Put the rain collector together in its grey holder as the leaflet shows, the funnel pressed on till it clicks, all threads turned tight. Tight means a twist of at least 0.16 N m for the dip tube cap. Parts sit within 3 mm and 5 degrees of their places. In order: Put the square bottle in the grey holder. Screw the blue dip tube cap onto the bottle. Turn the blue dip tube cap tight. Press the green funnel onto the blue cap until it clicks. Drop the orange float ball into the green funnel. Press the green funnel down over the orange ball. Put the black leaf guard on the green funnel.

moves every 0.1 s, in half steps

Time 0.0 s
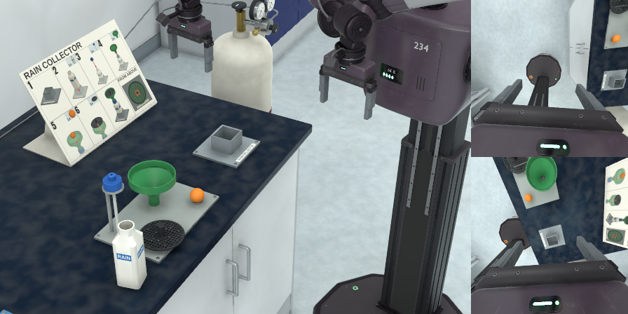C535 R470741710500600500423500564110e531659755 L563736644500600500424500564110e634643613

R504498501 L504498501
B501501499
B505503497
B511506493
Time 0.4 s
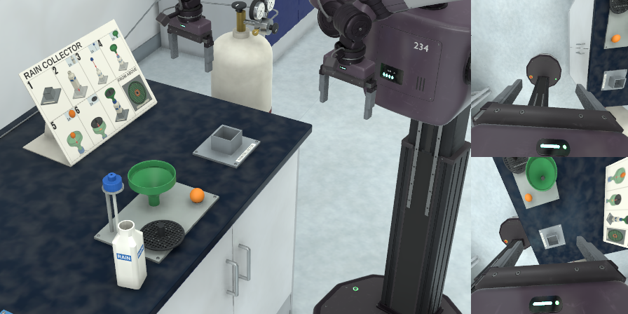C535 R471741710500600500424500565110e531659754 L563736643500600500424500565110e634643612

B516509490
B521513487
B526516484
B530518481
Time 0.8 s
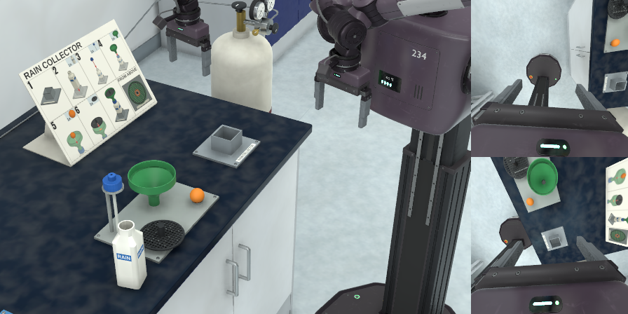C535 R469741705500600500427500568110e531659747 L558736633500600500427500568110e629643601

B534520478
B539522476
L502500500 B542524473
B546526471
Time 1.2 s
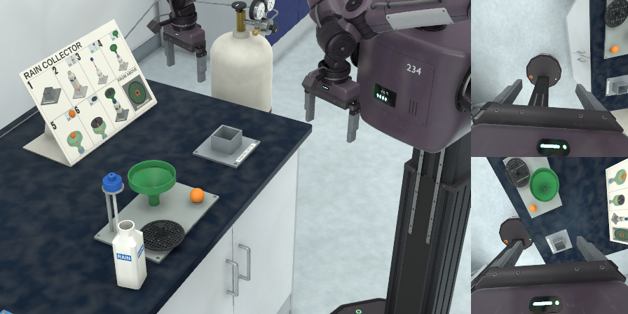C535 R467741697500600500432500574110e532659735 L550736619500600500432500574110e618643583

L502500498 B549528469
B551530468
B553531467
B555531466
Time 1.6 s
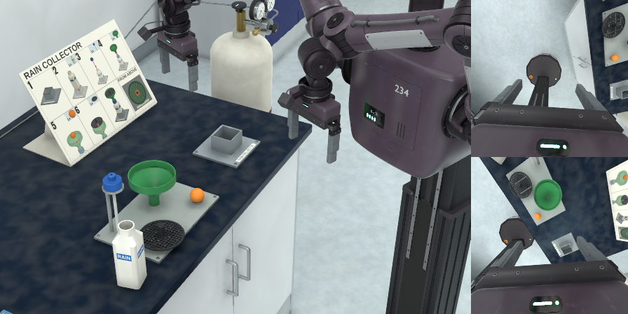C535 R463741686500600500440500580110e532659719 L538736600500600500440500580110e603643558

B556532465
B556532464
B557532464
B557532465
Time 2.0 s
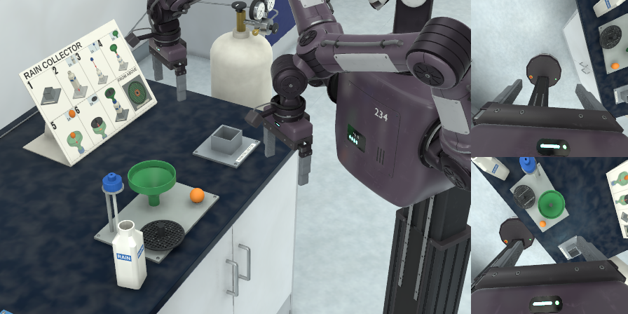C535 R458741676500600500449500586110e530659700 L523736582500600500449500586110e582643533

B555532465
B553531466
B552530467
B550528469
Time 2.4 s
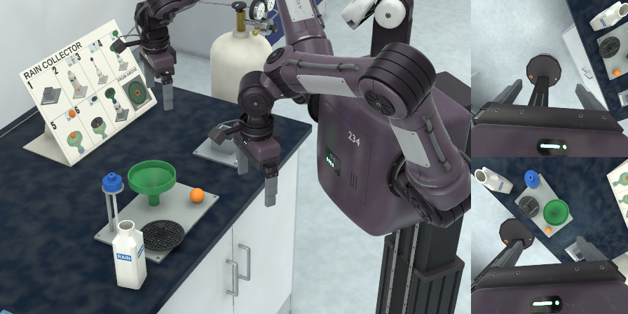C535 R452741666500600500458500591110e526659683 L507736566500600500458500591110e561643511

B547527471
B544525473
B540523475
B536521477
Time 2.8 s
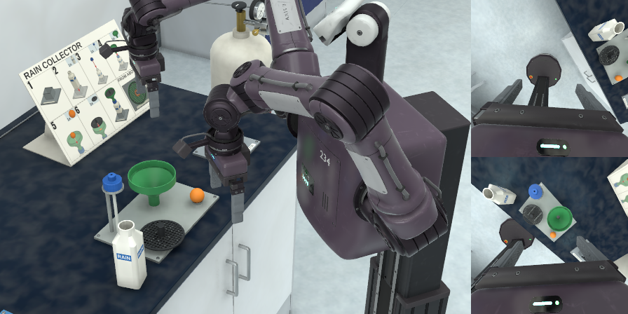C535 R446741659500600500466500594110e521659669 L492736555500600500466500594110e541643495

B531519479
B527516482
B522513486
B518510489
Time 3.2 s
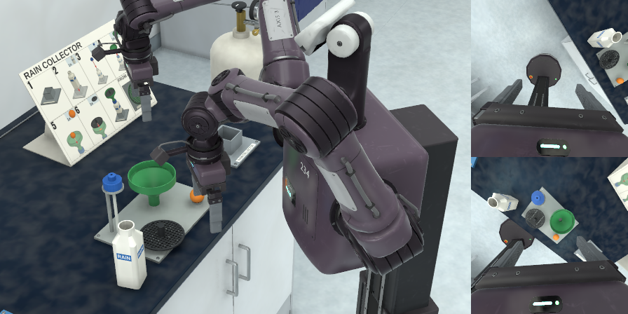C535 R442741655500600500471500596110e518659661 L484736549500600500471500596110e528643486

B513508492
B507505495
hold
hold
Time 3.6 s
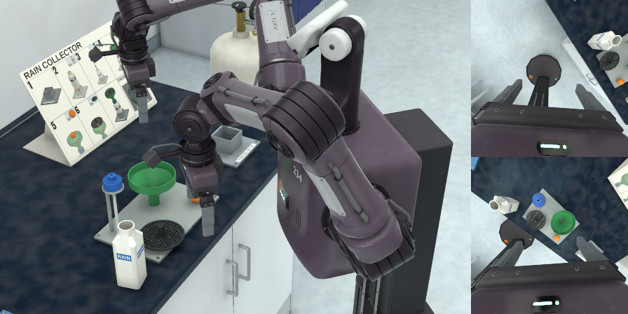C535 R441741654500600500472500596110e517659658 L481736547500600500472500596110e524643483

hold
hold
hold
hold
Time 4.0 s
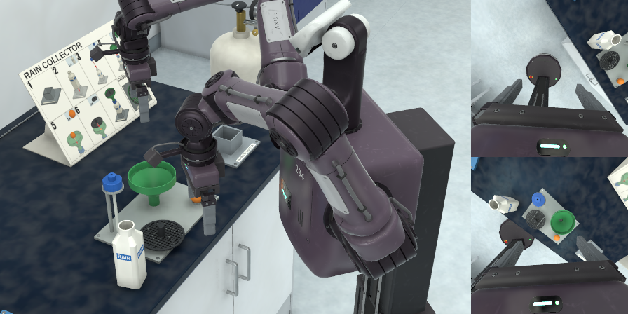C535 R442741655500600500472500596110e517659658 L482736548500600500472500596110e524643483

hold
hold
hold
hold
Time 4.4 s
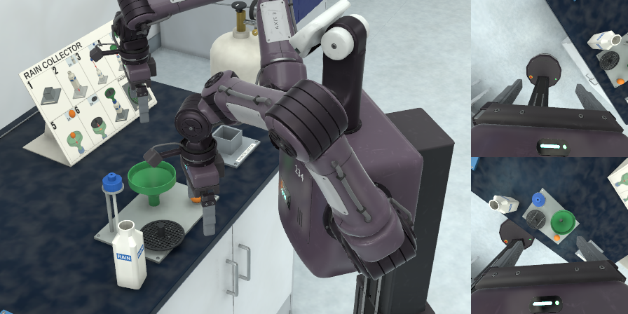C535 R442741655500600500472500596110e517659658 L482736548500600500472500596110e524643483

R500514476500488500478
R495530451500476500500
R496540435500468500500
R496544431500464502500
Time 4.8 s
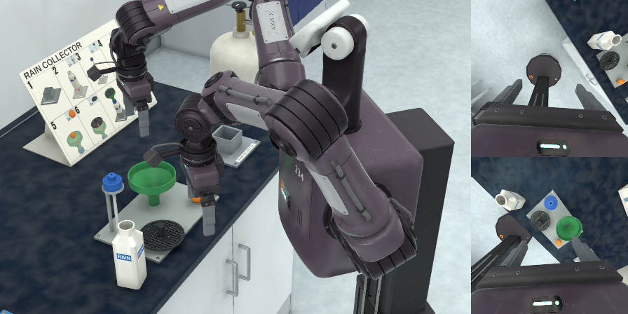C535 R441748644500600500454500589088e514661659 L482736548500600500472500596110e524643483

R496544431500464500500
R496544431500464500500
R495544430500464502500
R495544428500464502500
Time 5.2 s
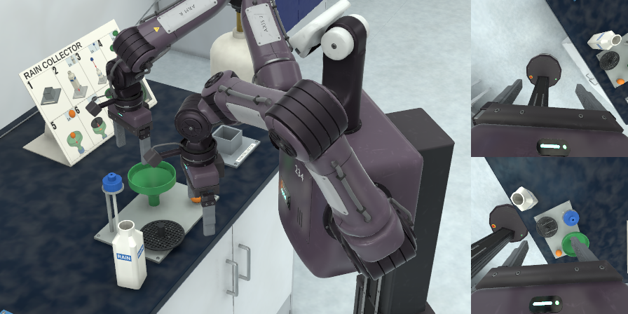C535 R439759629500600500431500573088e505663659 L482736548500600500472500596110e524643483

R496544431500464500500e448502480
R496546431498464500500e445500473
R495544430498464500500
R495544430500464502500
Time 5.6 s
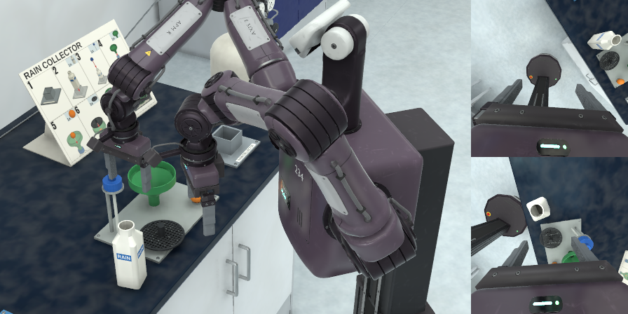C535 R437769614501600500414500551088e493663653 L482736548500600500472500596110e524643483

R495542430500464502500
R496540435498466502500e445514465
R498534447498472500500e453522479
R500524462500480500500e464518482
